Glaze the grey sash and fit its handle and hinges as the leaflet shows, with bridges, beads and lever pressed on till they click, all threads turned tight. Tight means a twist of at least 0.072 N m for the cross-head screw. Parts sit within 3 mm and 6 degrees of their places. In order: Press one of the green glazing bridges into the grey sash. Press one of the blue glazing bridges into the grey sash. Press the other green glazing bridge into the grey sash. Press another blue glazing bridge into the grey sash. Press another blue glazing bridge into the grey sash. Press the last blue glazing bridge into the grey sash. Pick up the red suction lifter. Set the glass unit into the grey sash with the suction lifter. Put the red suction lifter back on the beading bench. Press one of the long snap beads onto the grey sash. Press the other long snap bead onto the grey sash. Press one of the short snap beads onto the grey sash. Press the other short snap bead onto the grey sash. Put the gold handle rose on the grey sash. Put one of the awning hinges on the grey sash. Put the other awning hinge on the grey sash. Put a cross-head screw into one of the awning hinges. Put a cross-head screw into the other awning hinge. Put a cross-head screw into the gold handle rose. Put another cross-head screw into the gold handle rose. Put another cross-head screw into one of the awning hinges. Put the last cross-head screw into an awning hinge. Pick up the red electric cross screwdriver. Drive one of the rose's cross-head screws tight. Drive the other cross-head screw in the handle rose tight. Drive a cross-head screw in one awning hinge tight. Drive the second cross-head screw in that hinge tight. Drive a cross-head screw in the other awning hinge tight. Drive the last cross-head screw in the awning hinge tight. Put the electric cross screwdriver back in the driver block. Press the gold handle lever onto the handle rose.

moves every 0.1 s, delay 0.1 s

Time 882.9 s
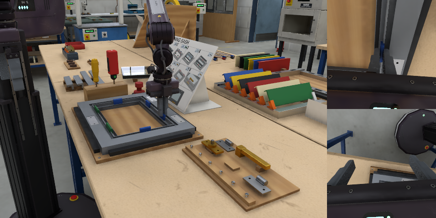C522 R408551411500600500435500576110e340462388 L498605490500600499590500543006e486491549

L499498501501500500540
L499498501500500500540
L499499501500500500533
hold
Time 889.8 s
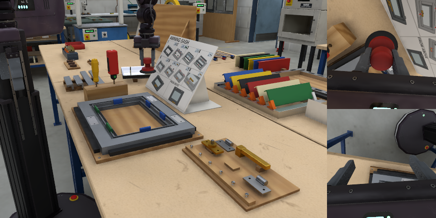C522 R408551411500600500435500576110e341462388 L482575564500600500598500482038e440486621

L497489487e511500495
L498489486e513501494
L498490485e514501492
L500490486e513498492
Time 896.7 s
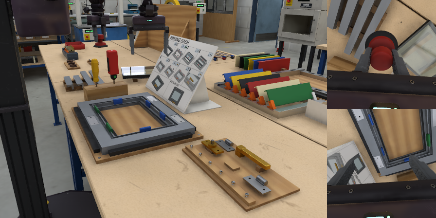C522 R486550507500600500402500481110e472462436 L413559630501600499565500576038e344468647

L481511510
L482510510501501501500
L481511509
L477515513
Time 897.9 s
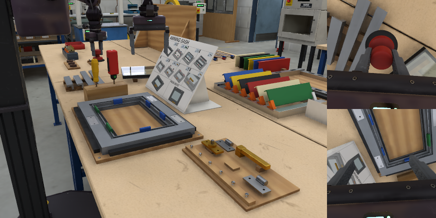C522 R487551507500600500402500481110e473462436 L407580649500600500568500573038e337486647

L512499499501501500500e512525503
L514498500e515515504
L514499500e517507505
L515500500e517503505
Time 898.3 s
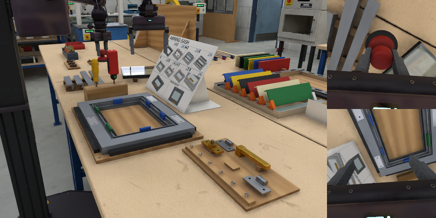C522 R486550506500600500402500481110e472462436 L413580649500600500569500573038e342497649

L515499500e515504504
L519499500e521503505
L529500502500501500500e532501507
L537499503e539502506
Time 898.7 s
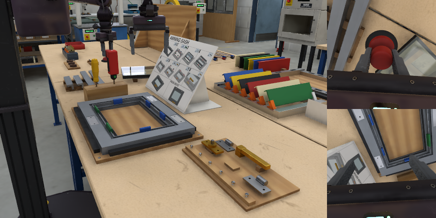C522 R486551507500600500402500481110e473462436 L421581649500600500569500573038e349498651

L543500503e545502504
L551502503500501500500e553501501
L558501504e560495497
L559501503501501499500e563487492
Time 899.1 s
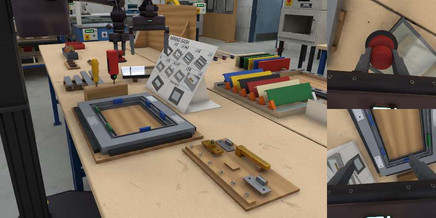C522 R486551507500600500402500481110e472462436 L440582652500600499570501572038e369499653

L557500504501501499500e562484486
L553500504e560484480
L544500503e552487478
L531500502501501499500e539491481
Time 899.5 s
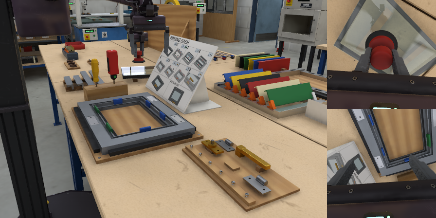C522 R487551506500600500402500481110e472462436 L466583654499600500571501571038e396492647

L517499501e524496487
L505499500e512499494
hold
hold
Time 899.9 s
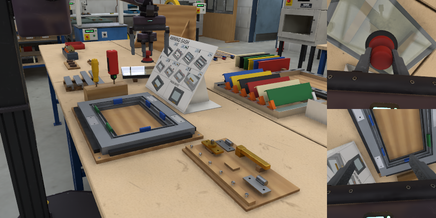C522 R487551506500600500402500481110e472462436 L476583655500600501571500570038e406489642

hold
L499499499
L499500499
L499510497
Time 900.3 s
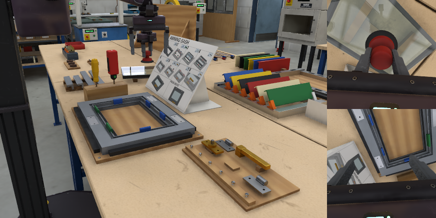C522 R486551506500600500402500481110e472462436 L476583655500600500571500570038e406489642

L499522496499500500500
L499525497
L499522498
L499514499
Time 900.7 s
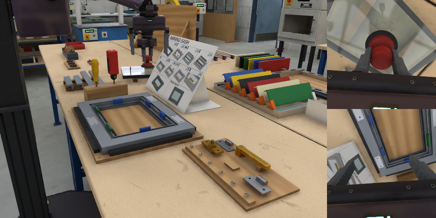C522 R486551506500600500402500481110e472462436 L476591654500600499571501570038e408494640

L498506499
L498504499
L498506499
L498507499
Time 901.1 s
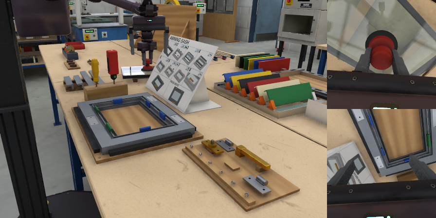C522 R486550506500600500402500481110e472462436 L476595654500600500571500570038e409496640

L498509499
hold
hold
L498506499
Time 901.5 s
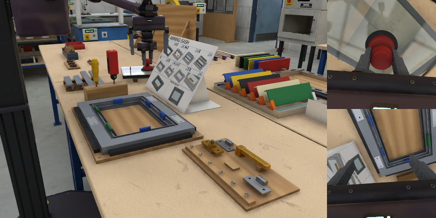C522 R486551506500600500402500481110e473462436 L476594654500600500571500570038e409496639

L498504499
L498503499
hold
hold
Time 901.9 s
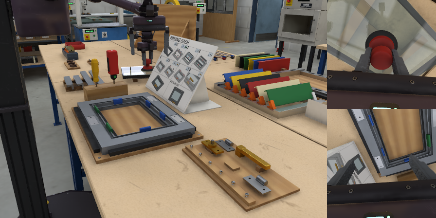C522 R486551506500600500402500481110e473462436 L476595654500600500571500570038e409496640

L498488499
L497473499
L494455501
L486447501e483469511
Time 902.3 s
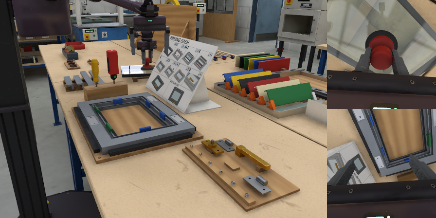C522 R487551507500600500402500481110e472462436 L475591654499600499571501570038e407494641

L471448501e474466513
L461457500e468470513
L459463494e466477511
L464465486e468478507
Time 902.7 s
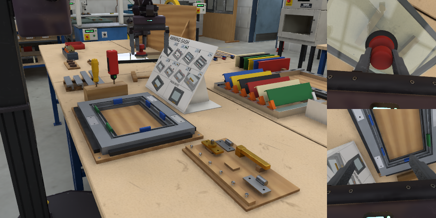C522 R486550506500600500402500481110e472462436 L464572655500600500571500570038e393480648

L472465475e475480503
L478465465e483479499
L483464459e489476496
L484465458e493476494
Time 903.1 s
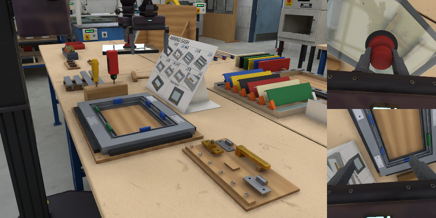C522 R486550507500600500402500481110e472462436 L451559645500600500571500571038e379472650

L482466460e492476493
L479467462e490476492
L476468465e487479493
L475471469e487481493
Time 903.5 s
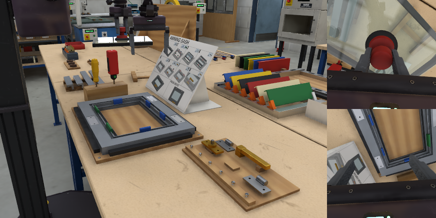C522 R486551506500600500402500481110e472462436 L443546628500600499571500571038e373462648

L479477476e489483493
L485483484e493490495
L493489492e498495497
Le502497498
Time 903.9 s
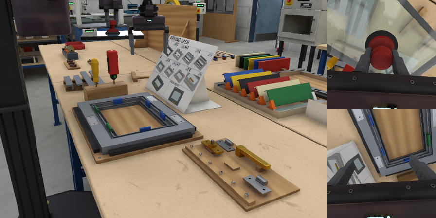C522 R486550506500600500402500481110e472462436 L434537617500600500571500570038e366456646

hold
hold
hold
hold
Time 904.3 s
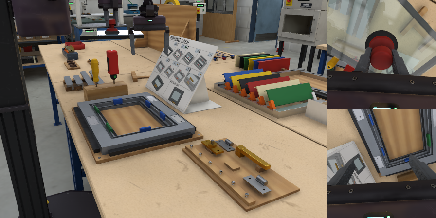C522 R487551507500600500402500481110e472462436 L434537617500600499571501570038e366456645

L498494497
L498494497
hold
hold
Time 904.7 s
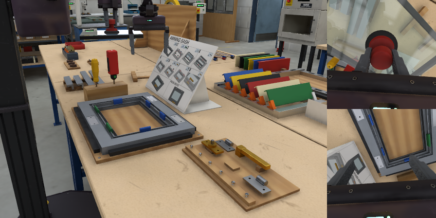C522 R486550506500600500402500481110e472462436 L433536616500600499571500570038e366456645

hold
B499496500
B496488500
B493479500
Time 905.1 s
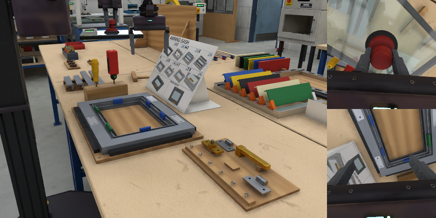C522 R487550506500600500402500481110e472462435 L434537616500600499571501570038e366456645

B490470500
B487462499
B485455499
B483450500
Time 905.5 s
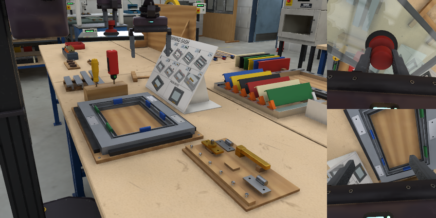C522 R488551490500600500402500482110e474463421 L436536600500600499571500570038e368455632

B482446500
B480443500
B480441500
B480440499
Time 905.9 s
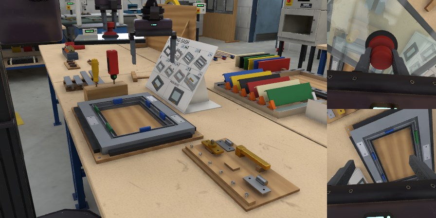C522 R492551464500600500402500482110e477462397 L439537575500600499571501570038e371456607

L499495497 B480440499
B480443499
B482446500
B484451500
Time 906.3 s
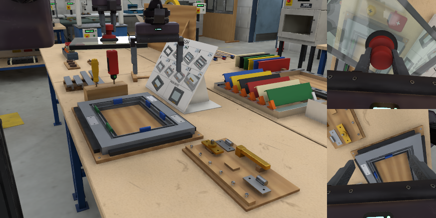C522 R495551436500600500402500482110e480462369 L443536546500600500571500570038e375456579

B486457500
B488465500
B490472500
B493481500
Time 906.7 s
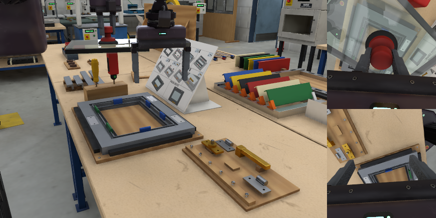C522 R498551417500600500402500482110e483462349 L445536527500600500571500570038e378456558

B497490500
hold
hold
hold
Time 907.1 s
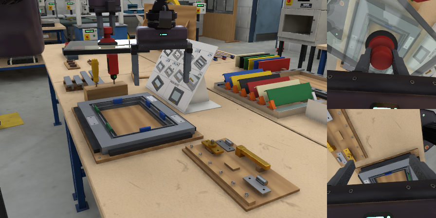C522 R498551413500600500402500482110e484462343 L446537523500600499571500570038e378456553

hold
hold
hold
hold
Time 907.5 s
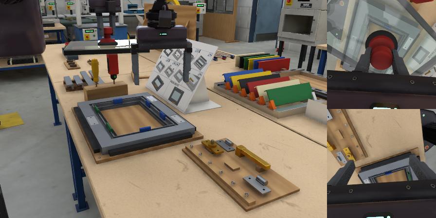C522 R498551414500600500402500482110e484462343 L446537524500600499571500570038e378456553

hold
hold
hold
hold
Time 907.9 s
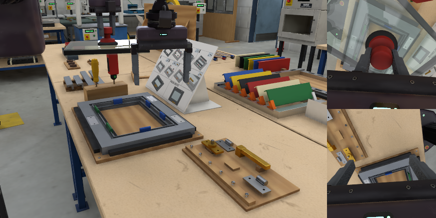C522 R498551413500600500402500482110e484462343 L446537524500600499571500570038e378456553

hold
L496500489500506500500
L494508479500512500500
L495516472500516500500
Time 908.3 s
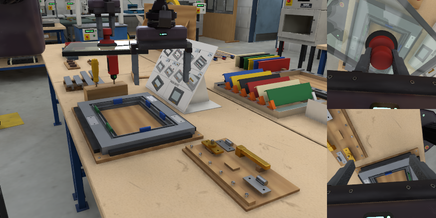C522 R498551413500600500402500482110e484462343 L445538521500600499576500565038e379456553

L499521469500520500500
L504522472500522501500
L509520479500522501500e533496492
L512517485500521500500e529497492
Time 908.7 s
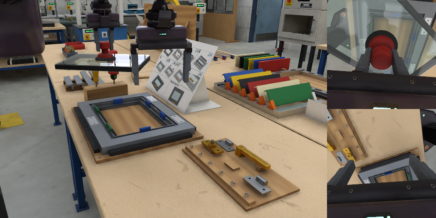C522 R498551413500600500402500482110e484462343 L446550509499600500592501538038e389456552

L513516489500521500500e528501493
L516517491500521500500e531510494
L520519491500521499500e532514494
L519519492500521499500e529512492
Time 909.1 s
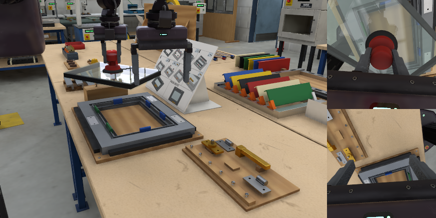C522 R498551413500600500402500482110e484462343 L453560504499600500600501505038e402458549

L518518492500521500500e528507488
L518523488500521500500e532510485
L518529484500521500500e536513482
L514529483500521500500e533514481
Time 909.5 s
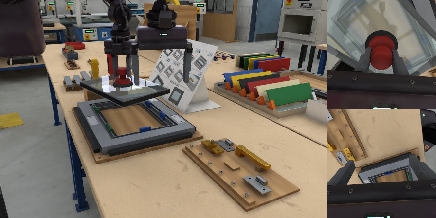C522 R498551413500600500402500482110e484462343 L462573500499600500596501471038e416463545

L511524485500519499500e526512483
L505517491500512499500e517511488
L501511496500504500500e511509492
L498504499e506506496
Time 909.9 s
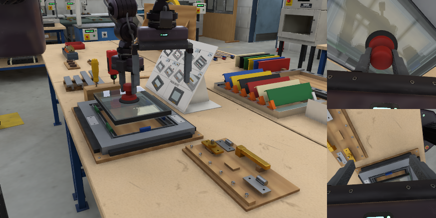C522 R499551413500600500402500482110e484462343 L467585494500600500586500449038e427469538

Le502502498
hold
hold
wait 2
L499496501
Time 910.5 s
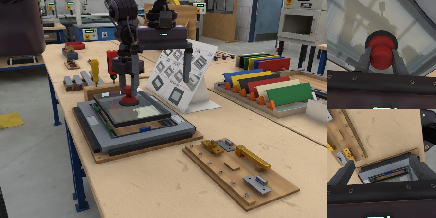C522 R498551413500600500402500482110e484462343 L467586494499600500586501450038e429470538

L499496502
L498495502
hold
hold
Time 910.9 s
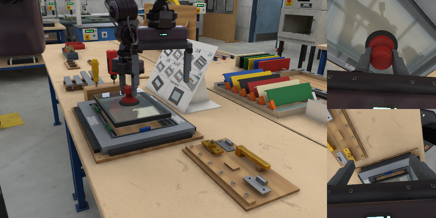C522 R498551413500600500402500482110e484462343 L467586495499600500586501450038e428470538

hold
L499500498
L499504497
L498505498e501514503
L499504500500500499500e500514503
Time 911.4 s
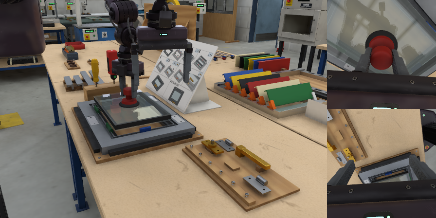C522 R498551413500600500402500482110e484462343 L467588494499600500586501450038e429472538

L498505501
L498506500
L499506498
L499505498e503512499
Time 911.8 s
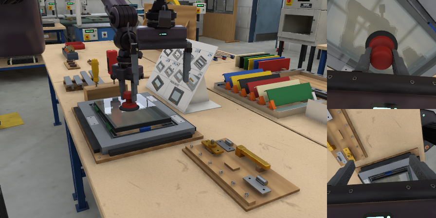C522 R498550414500600500402500482110e484462343 L467592494501600499586499450038e429477539

L499502499e499513503
L498499499e498507503
L498499500e499503501
Le500502500
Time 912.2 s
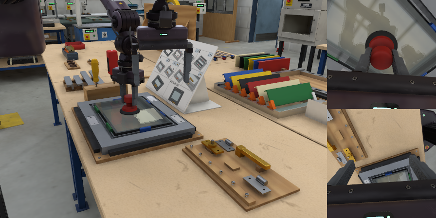C522 R498551413500600500402500482110e484462343 L467595494500600501586500450039e430481540

hold
hold
L498498500498500497500e492504508
L497497501496500495500e485507514
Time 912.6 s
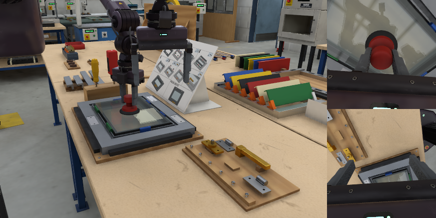C522 R498551413500600500402500482110e484462343 L467595494500600500586500450039e429481540

L496497501495500493500
L496497501494500491500e476510519
L496497501494501490500e475510519
L496497501493501489500e474507518
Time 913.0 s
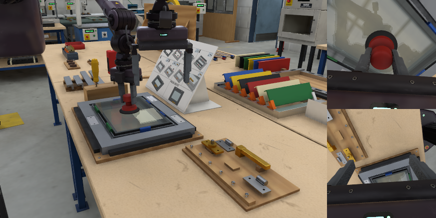C522 R498551413500600500402500482110e484462343 L467594494507600496586492450038e423484546

L496498501493501490500e475505516
L496498501494500491500e477506514
L496498501496500494500e485505509
Le497503502
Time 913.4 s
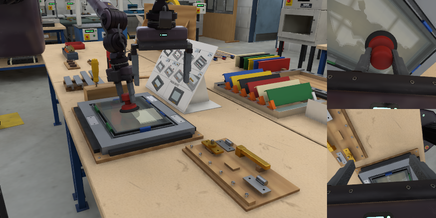C522 R498551413500600500402500482110e484462343 L466593495519598489584478450038e413485552

hold
hold
L499494500
L499488501500499499500
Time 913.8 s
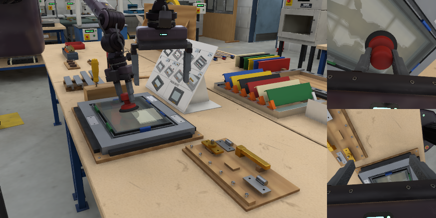C522 R498551413500600500402500482110e484462343 L465593495520597488584477450038e412486553

L499483507500498500500
L500485514501497502500e494489502
L501490527501496503500e489490504
L503494540502496503500e483495507
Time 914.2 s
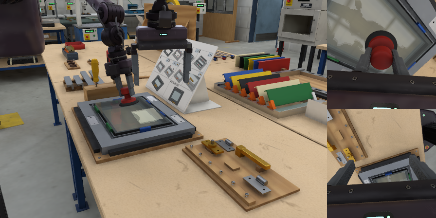C522 R498551413500600500402500482110e484462343 L466587498520597489585477453038e409482554

L507496552502495503500e482504507
L511497558502494504500
L516499559502493504500
L521500558502492504500
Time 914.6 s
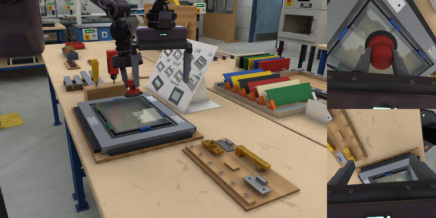C522 R498551413500600500402500482110e484462343 L469586520515599493590483459038e401482557

L523501557502492505500
L521500556503493505500
L512501558503493504500
L499503559502493504500
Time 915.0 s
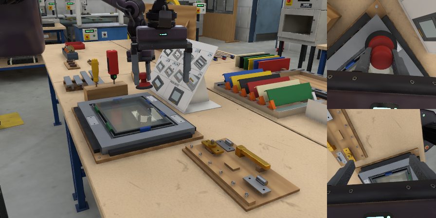C522 R498551413500600500402500482110e484462343 L479586546508600497595491469038e407482555

L484507555502492504500
L475512549502493504500
L476524537501495503500
L484533524e505526498
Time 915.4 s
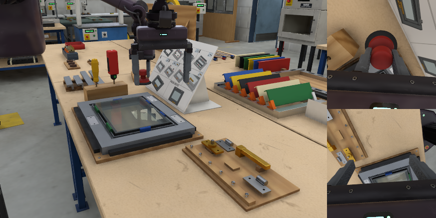C522 R498551413500600500402500482110e484462343 L474590571502600499598498480038e408485554

L492531511e506527497
L497523503
L499515499
L499509498
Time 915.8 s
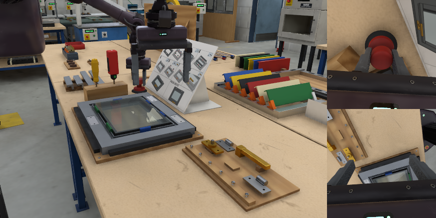C522 R498551413500600500402500482110e484462343 L470603578500600500598500482038e409495554

L499506499
L499504499
hold
hold
